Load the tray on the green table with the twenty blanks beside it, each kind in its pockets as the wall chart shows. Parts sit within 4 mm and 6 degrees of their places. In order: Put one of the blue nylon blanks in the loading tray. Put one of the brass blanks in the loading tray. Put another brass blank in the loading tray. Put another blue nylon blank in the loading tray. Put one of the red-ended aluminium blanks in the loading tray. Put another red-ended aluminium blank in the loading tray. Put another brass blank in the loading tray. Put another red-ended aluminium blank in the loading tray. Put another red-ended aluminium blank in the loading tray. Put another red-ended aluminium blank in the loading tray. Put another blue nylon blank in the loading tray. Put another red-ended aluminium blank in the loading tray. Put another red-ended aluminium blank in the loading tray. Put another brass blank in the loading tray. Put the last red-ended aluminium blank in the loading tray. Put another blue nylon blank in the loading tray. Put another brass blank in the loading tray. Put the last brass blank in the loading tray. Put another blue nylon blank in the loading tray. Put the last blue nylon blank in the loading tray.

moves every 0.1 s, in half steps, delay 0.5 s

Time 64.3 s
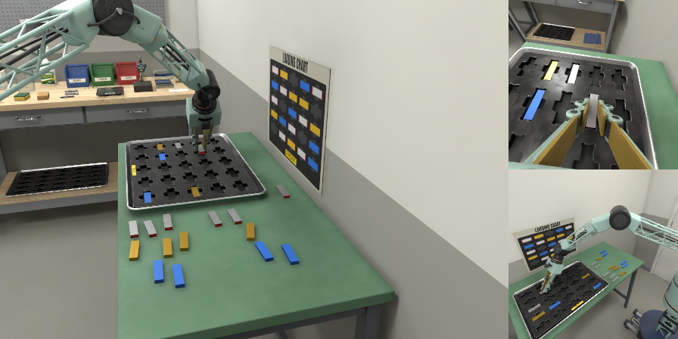C523 R441652664484582555596500527020e400517534

R500522500
hold
hold
R500500500
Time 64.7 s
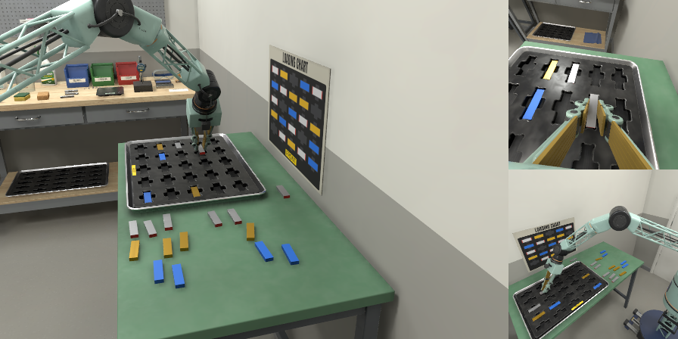C523 R441653664484582554596500528020e400519535

R500500500500500500510
R500500500500500500505
hold
hold
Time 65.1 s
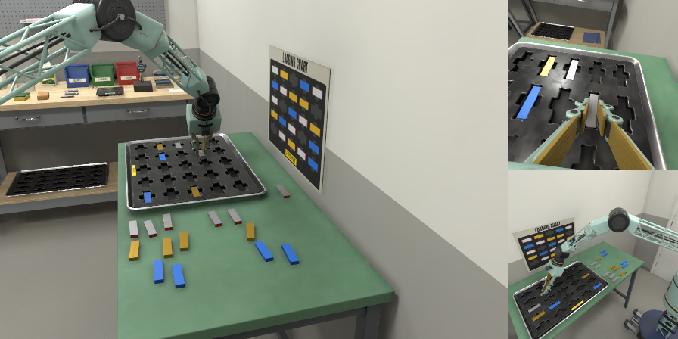C523 R441657664485582556596500527020e401521536

hold
hold
R500498500
R500484500
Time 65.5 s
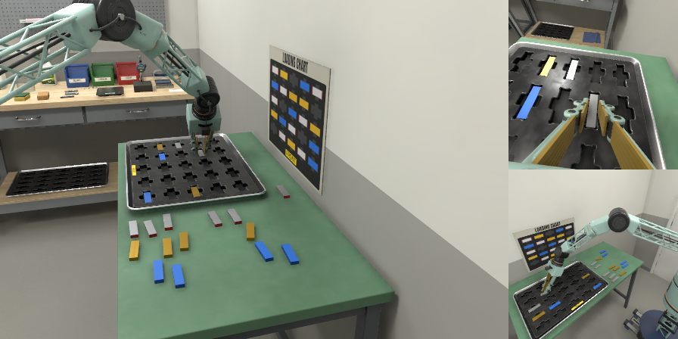C523 R441657664485582555596500527028e401521536

R501468497
R505448484
R511444468
R520454437498502501500
R530476412498504501500
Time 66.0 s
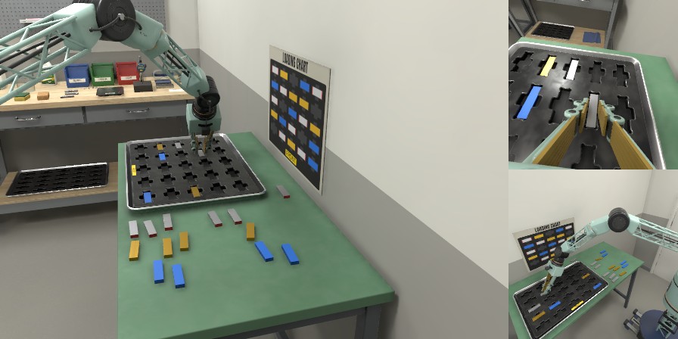C523 R441656664485582555596500527026e401520535

R535492396499504503500
R535498394499504503500
R535502396496504502500
R535502394496504502500
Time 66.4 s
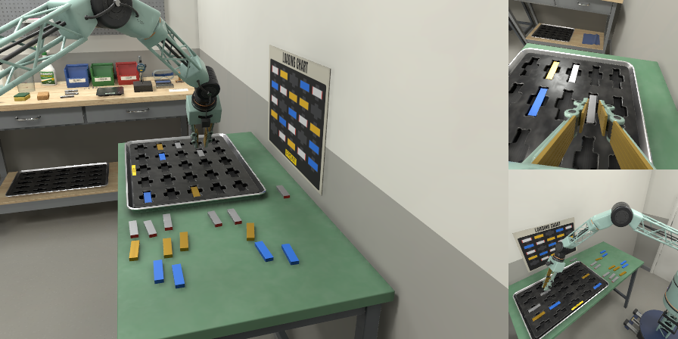C523 R442647659486582556596499526026e400513532

R535500394496504502500
R535502394496504502500
R533502395496502502500
R535502394496502502500
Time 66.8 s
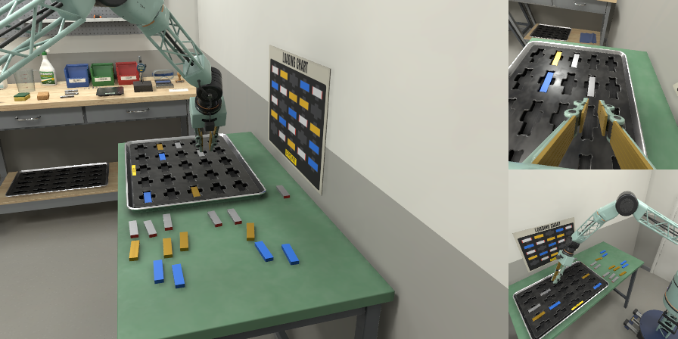C523 R450645638488581557598499522026e405500521

R535500394496504502500
R535502394496504502500
R535502394496504502500
R535502394496504502500
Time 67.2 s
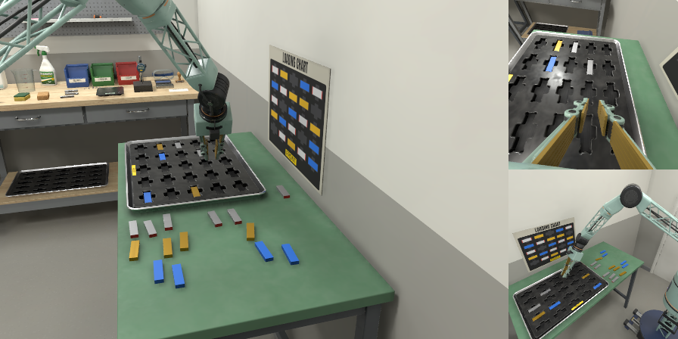C523 R458645614490581558598499518026e412489507

R535502394496504502500
R535502394496504502500
R535502394496504502500
R534502396498504501500
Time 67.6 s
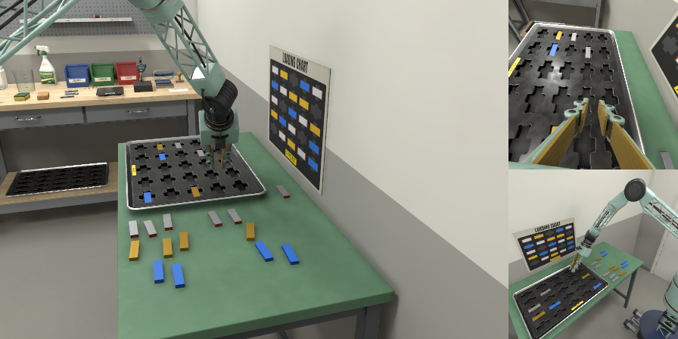C523 R466645592492581558599499514026e418483495

R535502396498504501500
R536502393496504502500
R535502396496504502500
R533502395496504502500
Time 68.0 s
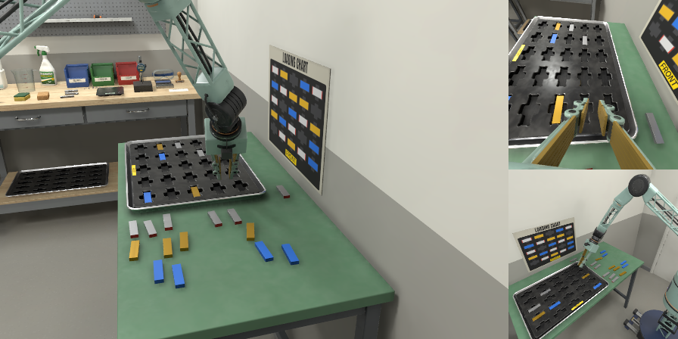C523 R473645570494581558599499511026e423479482

R535502394498504501500
R535502394498504501500
R535506396498504501500
R534512401498504501500
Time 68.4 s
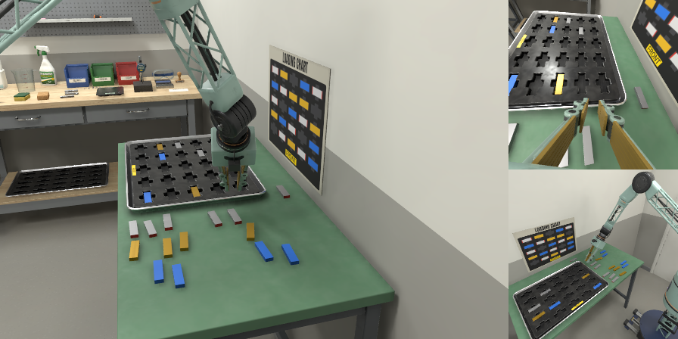C523 R480645551496581558600499508026e428477472

R527528420498504501500
R520536441
R511536468
R505526487
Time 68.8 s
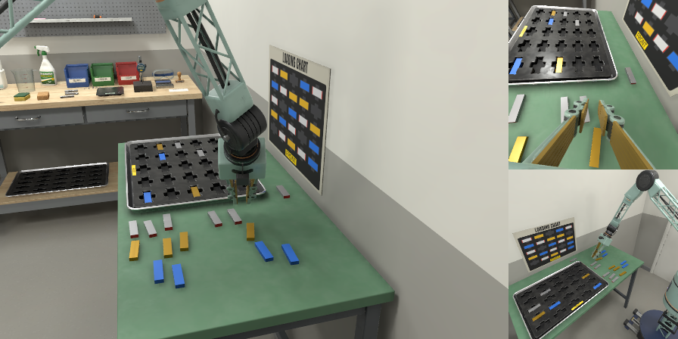C523 R487645529498581558600500504026e433475458

R501512497497502499500
hold
hold
R498512501498500501503
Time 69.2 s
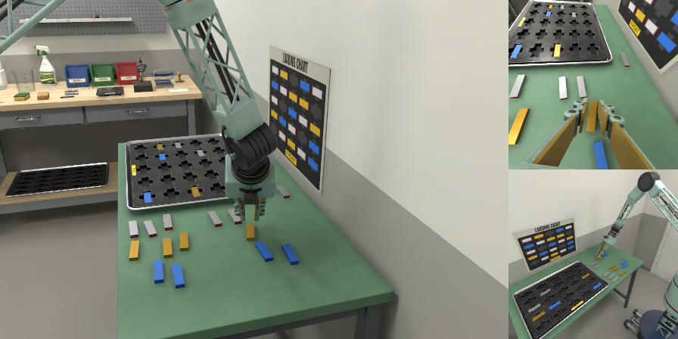C523 R493651513498581558600500502026e441479447

R500522500
R500526500
R499522498
R500512500
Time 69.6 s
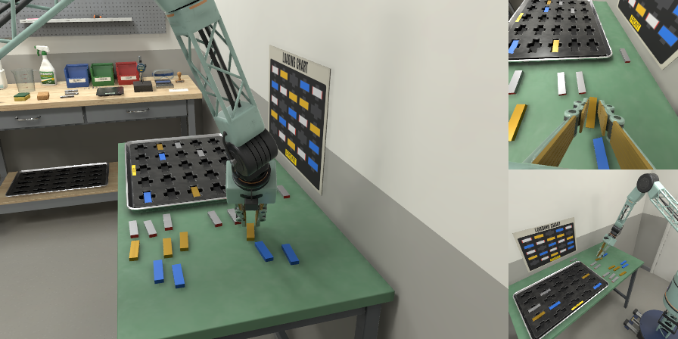C523 R493653513499582558600500502026e441479447

hold
hold
hold
hold
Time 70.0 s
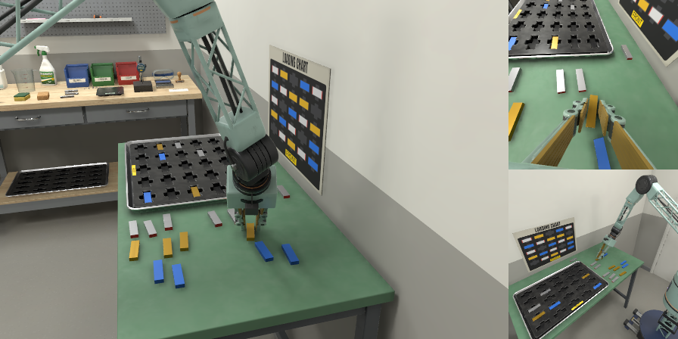C523 R493658513498582557600501502029e444483448

hold
R500500500500500500481
hold
hold
hold
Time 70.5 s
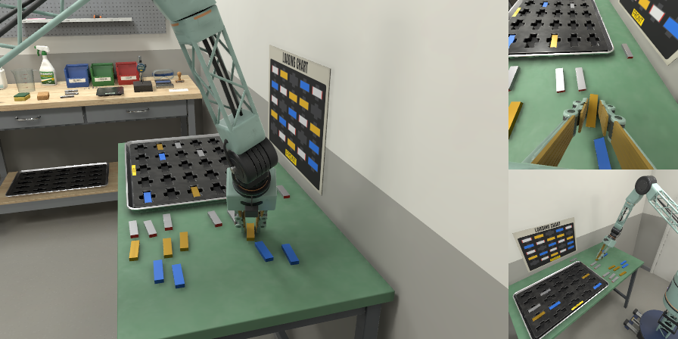C523 R493658513499582557600500502029e444483448

hold
hold
R500492500
R500476500
R497458513
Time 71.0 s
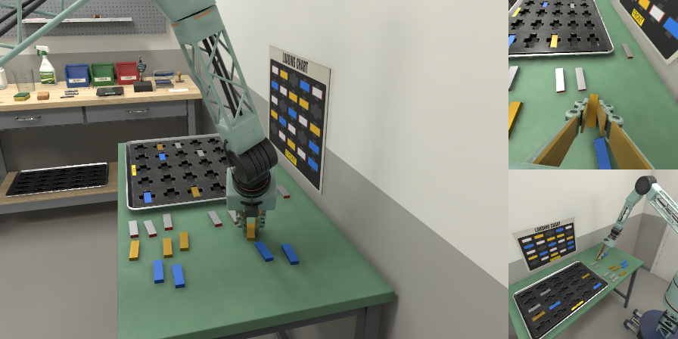C523 R493658513499582557600500502021e444483448

R494442532
R487446560500498500500
R482460589500496500500
R478480609500494500500
R478494618502494499500
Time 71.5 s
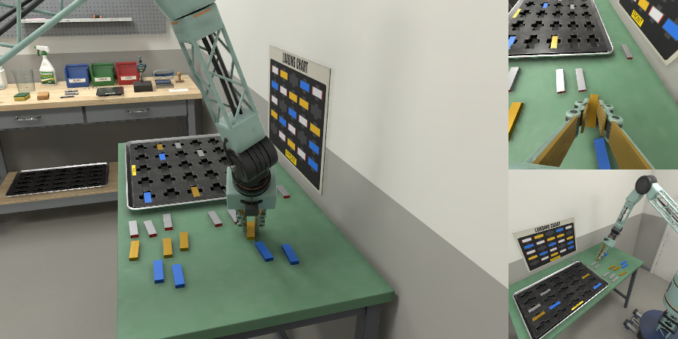C523 R493656513499582557600500502021e443482448

R478496613502494499500
R479498615504494498500
R477500616504494498500
R477500616504496498500
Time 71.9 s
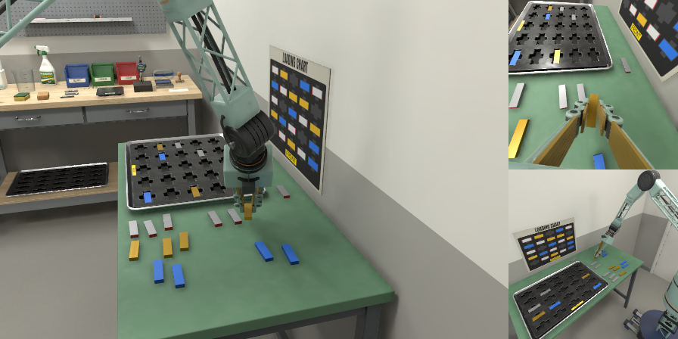C523 R490646527498582557600501503021e434475458

R476498614504496498500
R476498614504496498500
R479498615504496498500
R479498615504496498500
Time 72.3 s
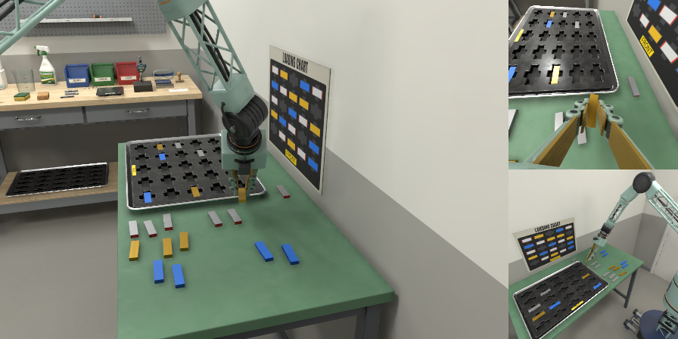C523 R485645551495583556600501508021e430479473

R479498615504496500500
R477500616504496500500
R478500618504494498500
R477498616504494498500
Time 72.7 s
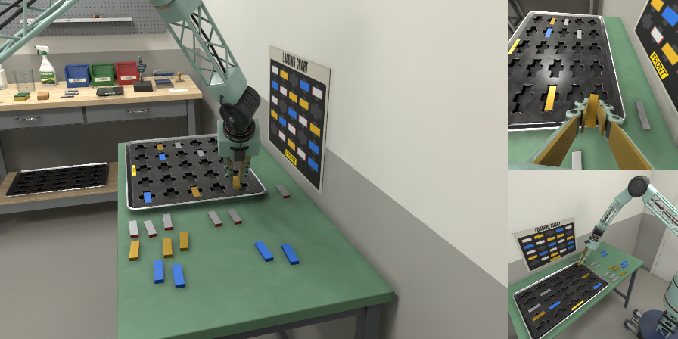C523 R479645575493583556599500512021e425484487

R480498617504496498500
R479498615504496498500
R478498618506496499500
R477500616506496499500
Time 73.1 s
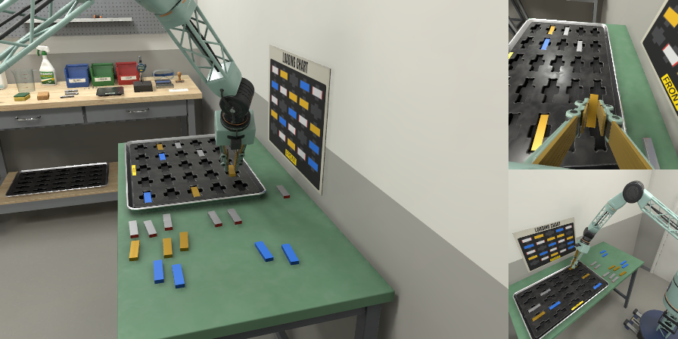C523 R475645596490583555599501515021e422489497

R478500618506496499500
R478498618505496497500
R480500617505496497500
R478502618506496499500
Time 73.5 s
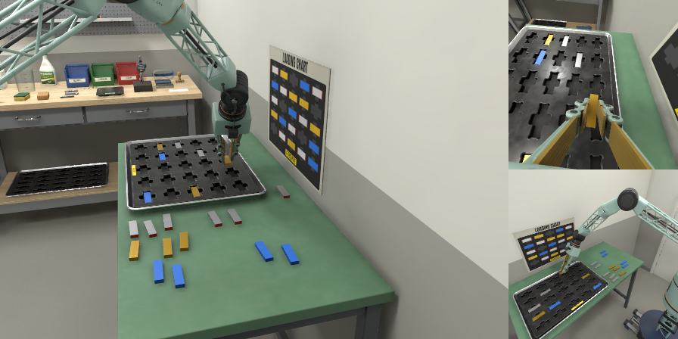C523 R469645623488583554598501521021e416502513

R481510605
R484522586508498498500
R490528556
R497528530
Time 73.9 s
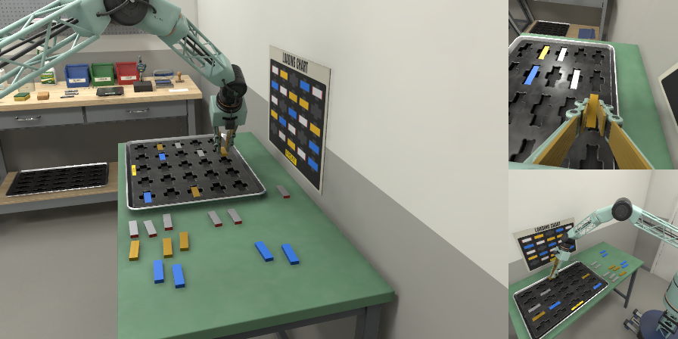C523 R465645644486583553597501524021e413512522

R501518511504500500500
hold
hold
hold
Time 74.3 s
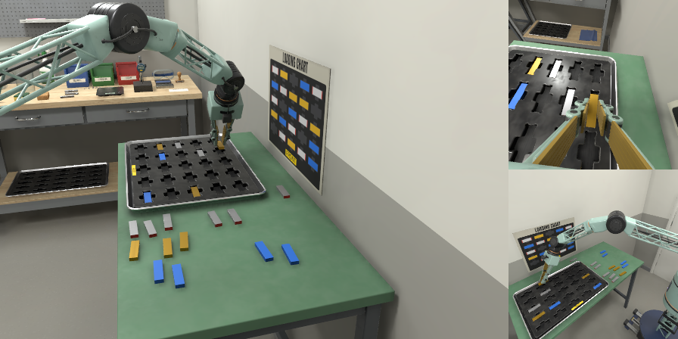C523 R460647665484584552596501527021e409530533

hold
R502508499
R502516499
R500528500
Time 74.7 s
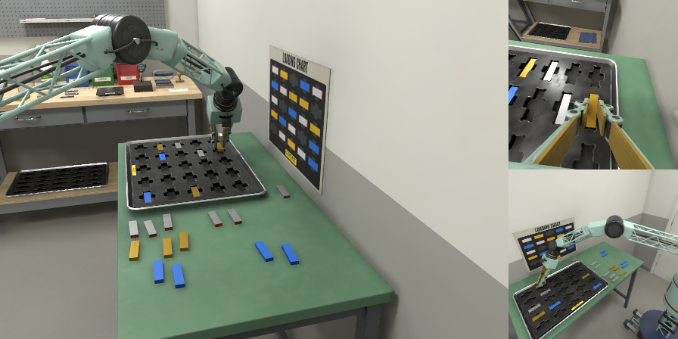C523 R460651669484582555596500527021e409535535

R500530500
R500520500502502499500
hold
hold
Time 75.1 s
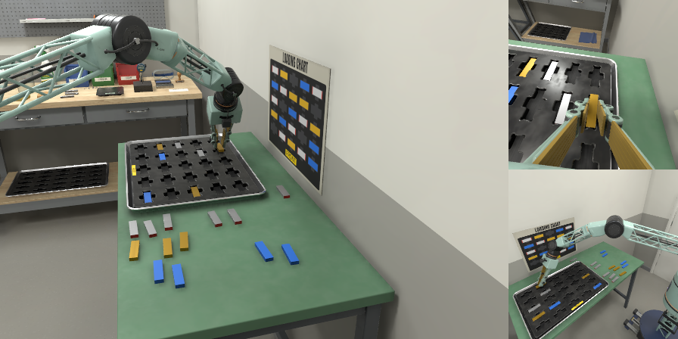C523 R460652669485582554596500527021e410536535

hold
R500500500500500500510
R500500500500500500505
hold
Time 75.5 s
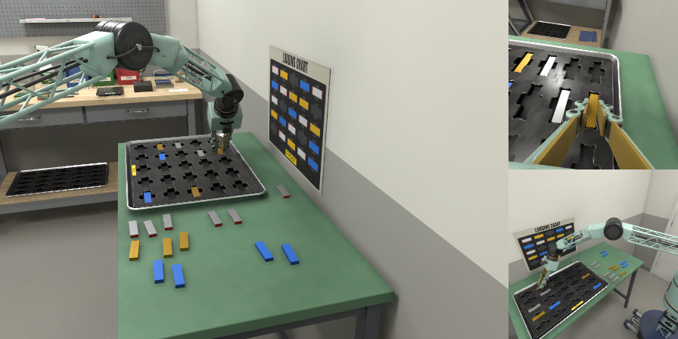C523 R460657669485582555596500527021e410538536

hold
R500500500500500500495
hold
R500498500
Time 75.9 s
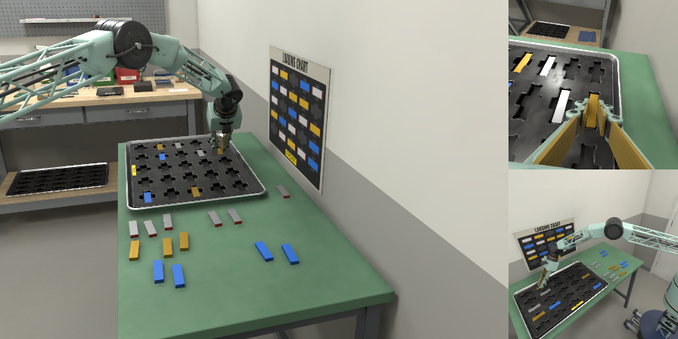C523 R460657669485582555596500527021e410538536

R500484500
R501466497
R504446480496498500500
R506442459490498498503
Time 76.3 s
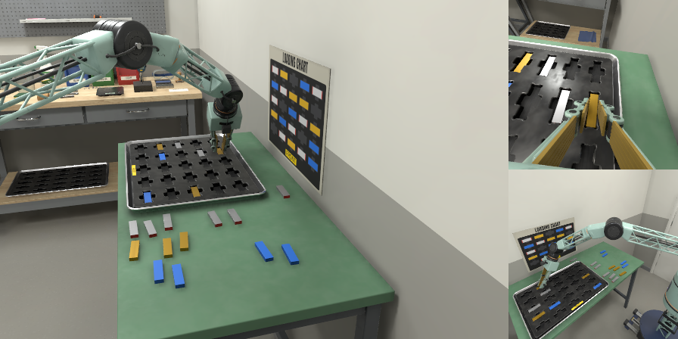C523 R460657669485582555596500527024e410538536

R509458428480498496500
R511478401472498494500
R516496387467498492500
R516500383465498493500
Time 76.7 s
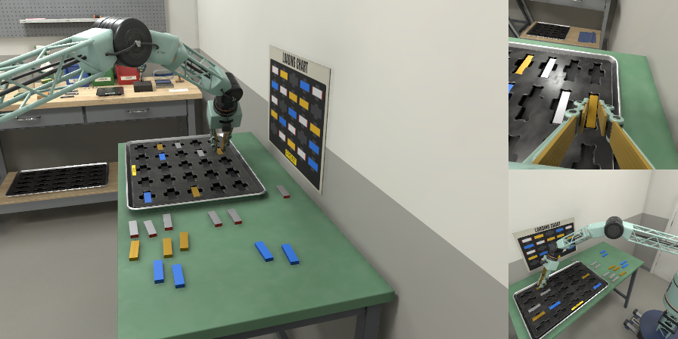C523 R460654669485582555596500527024e410536535

R515502381463498494500
R515502381462498492500
R515500381464498491500
R515502381462498492500
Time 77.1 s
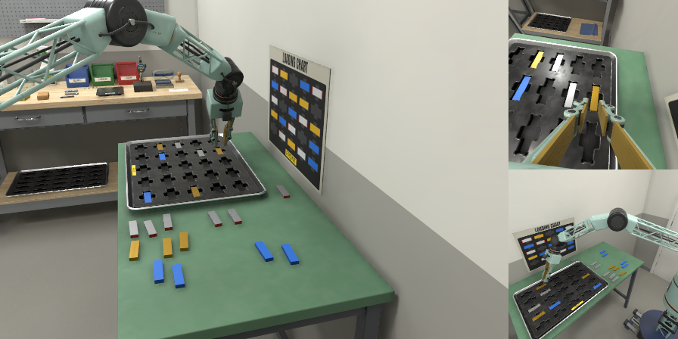C523 R462645653488589544596499528027e409518529

R518502382462498492500
R516502383462498490500
R516500383462498490500
R516500383462498490500
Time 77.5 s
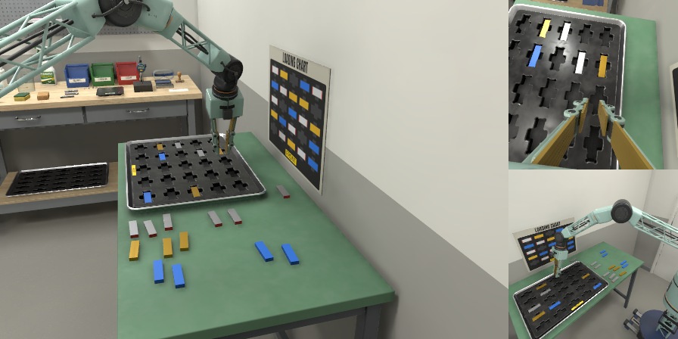C523 R466645628494597525596499529027e408507524

R516502383462498490500
R515500381462498492500
R516500383464498491500
R518502382463498489500
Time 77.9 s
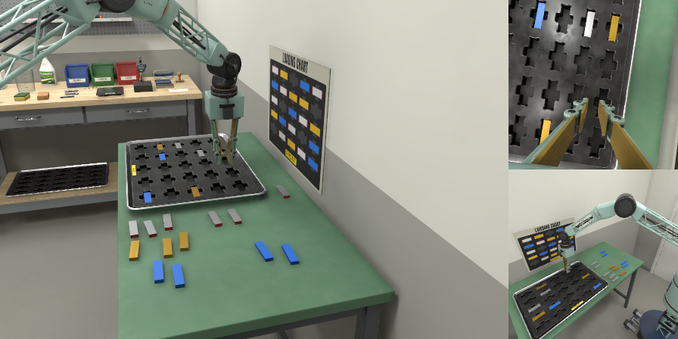C523 R469645607499600507596499530027e407502521

R515502381463498489500
R516500383463498489500
R516504383463498489500
R516510387463500489500
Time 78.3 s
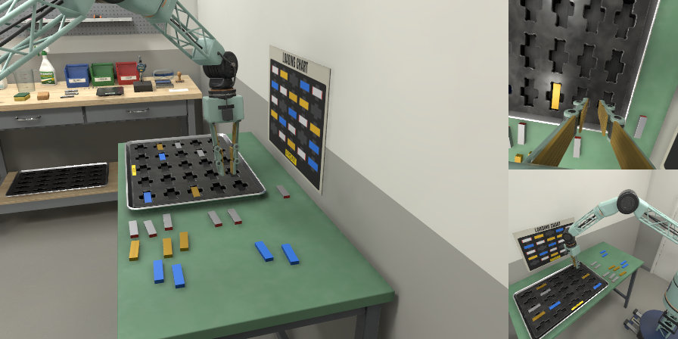C523 R473645580506598483595500531027e406496517

R512524407469500491500
R510536435477500494500
R505534464485498496500
R503528483
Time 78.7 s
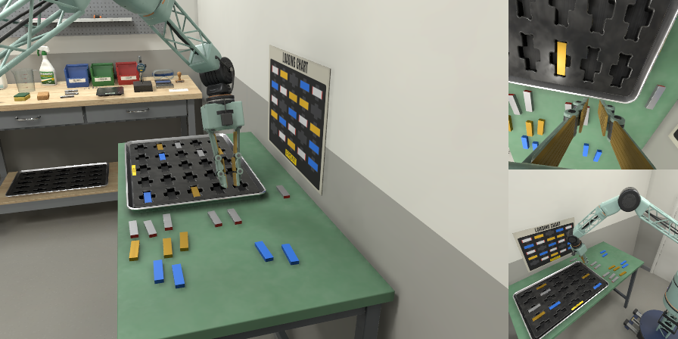C523 R477645559513593465594499533027e407495516

R500514496495500498500
hold
R498502501499500498500
hold
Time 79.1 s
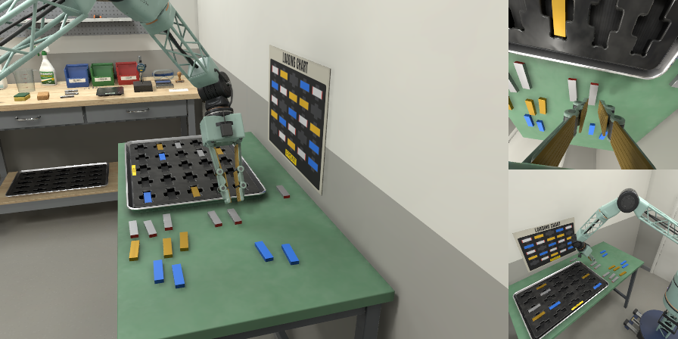C523 R480649540518584449594500533027e409498516

hold
R501510497500500500503
R501520497
R501526497
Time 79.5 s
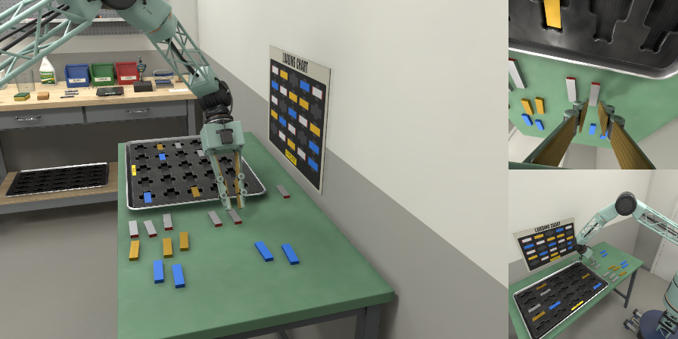C523 R480653538519582446594500534027e410501518

R500522500
R500512500
hold
R500500500
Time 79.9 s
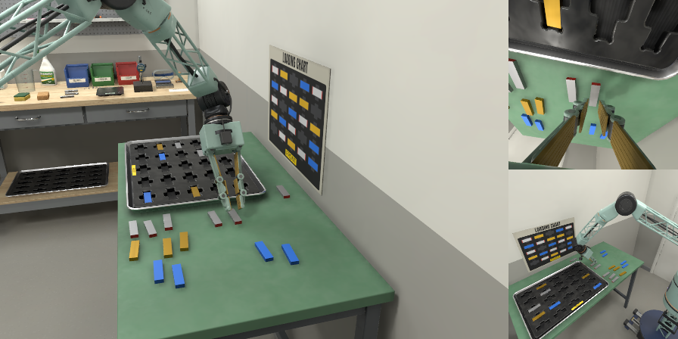C523 R480654537519582446594500534030e410502518

hold
R500500500500500500480
hold
hold
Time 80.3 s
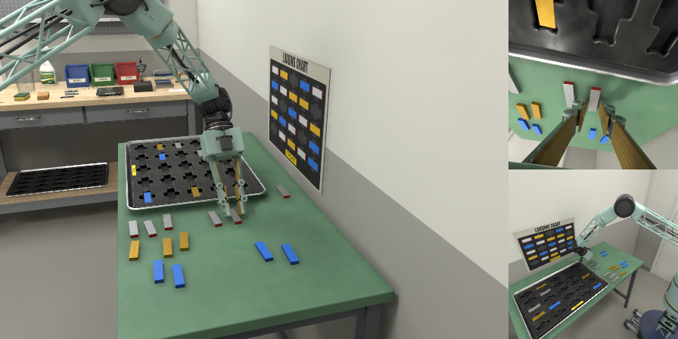C523 R480658537519582446594500533030e411505519

hold
hold
hold
R500498500
R500484500
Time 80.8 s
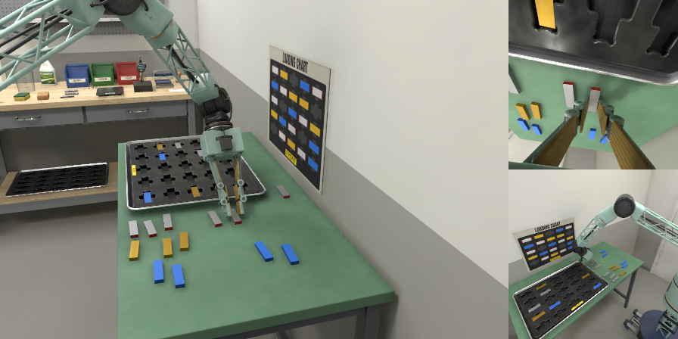C523 R480658537519582446594500534021e411504519

R500468504
R503450523
R504442545500502500500
R506452575498504501500
R508472598498506501500
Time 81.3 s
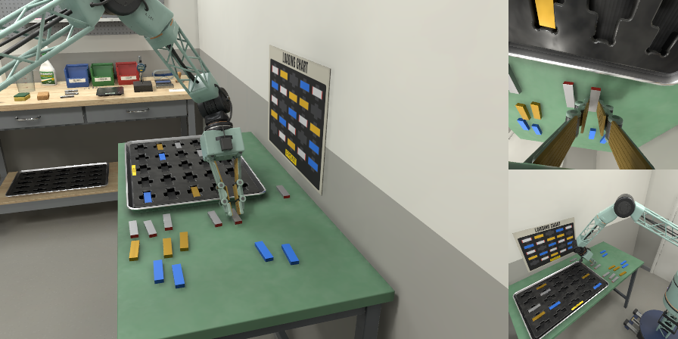C523 R480657537520582446594500534020e411504519

R511492613
R510502615497504499500
R510504611498504496500
R509508605
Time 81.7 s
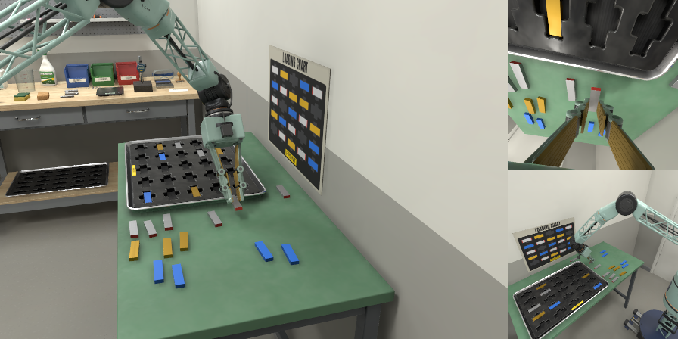C523 R481646546519583447595500533020e408502520

R508518589501500497500
R507530572501502497500
R505536547
R503530523
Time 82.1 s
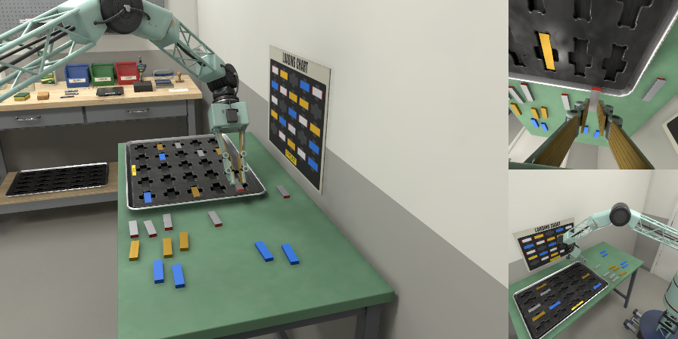C523 R482645569515582444596502528020e408521531

R501518506
hold
R500502500
hold
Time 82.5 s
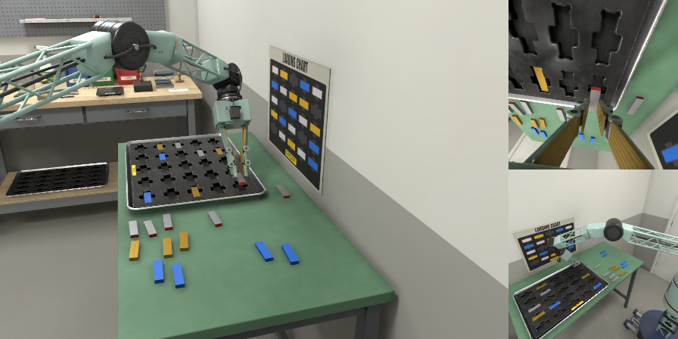C523 R483648584514582444596501526020e408539538

hold
R500506500
R501514502
R501524502
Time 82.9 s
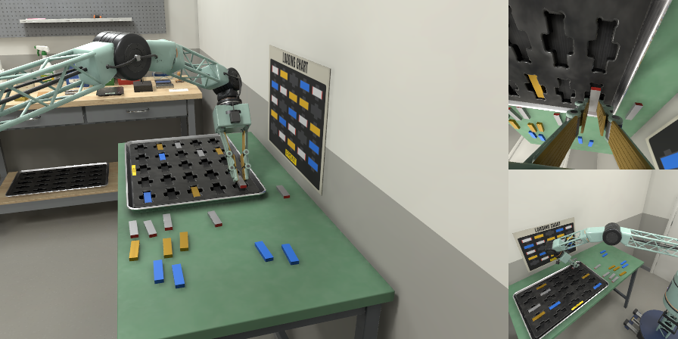C523 R483651585515582444596500527020e407546540

R502532499
R502524499
R500510500
hold
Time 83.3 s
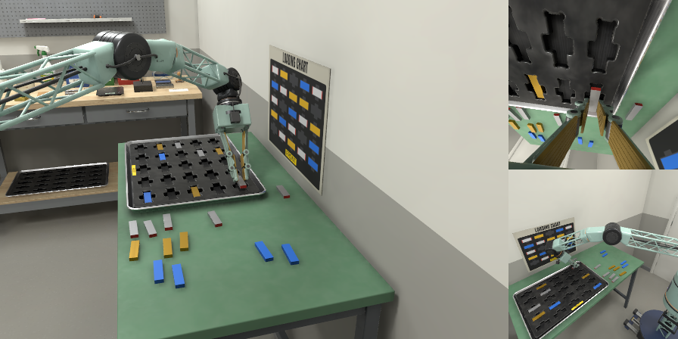C523 R483652586515582445596500527020e408546540

R500500500
R500502500500500500510
R500500500500500500505
hold
